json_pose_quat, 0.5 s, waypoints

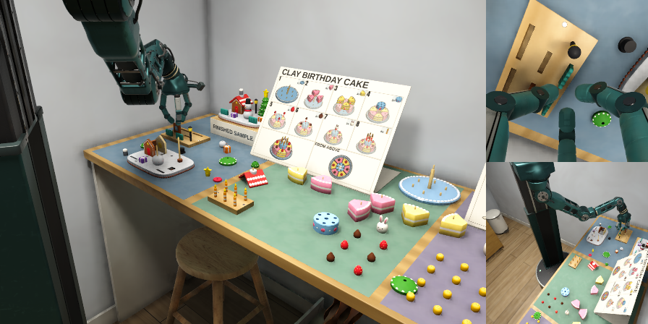R 265 538 85, 0 0 -100, -87 -50 0, 21, tips 0 -19 152, 16 9 152, -16 9 152. Base. Camera 100 -760 498, 27 87 -41, 96 -29 0
{"arm": {"position": [0.265, 0.538, 0.085], "rotation": [0.002, -0.867, 0.499, -0.001], "gripper": 0.021, "thumb": [0.000, -0.019, 0.152], "index": [0.016, 0.009, 0.152], "middle": [-0.016, 0.009, 0.152]}, "base": [0.000, 0.000, 0.000]}

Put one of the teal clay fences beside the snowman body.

{"arm": {"position": [0.265, 0.537, 0.031], "rotation": [-0.001, -0.867, 0.499, -0.001], "gripper": 0.022, "middle": [-0.017, 0.010, 0.153]}}
